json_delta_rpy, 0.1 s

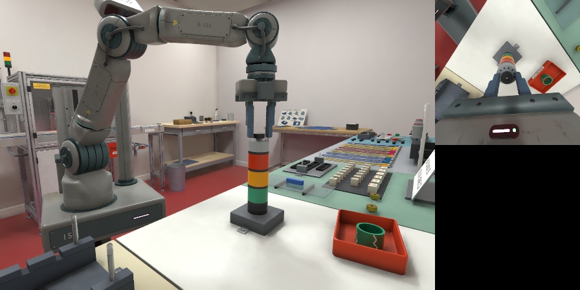R 509 322 227, 0 0 -100, 46 89 0, 35. Camera 903 -82 286, -80 57 -16, 58 81 -1

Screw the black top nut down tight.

{"arm": {"position": {"x": 0.1, "y": 0.0, "z": 0.0}, "rotation": {"roll": 0.2, "pitch": 0.2, "yaw": 11.4}}}
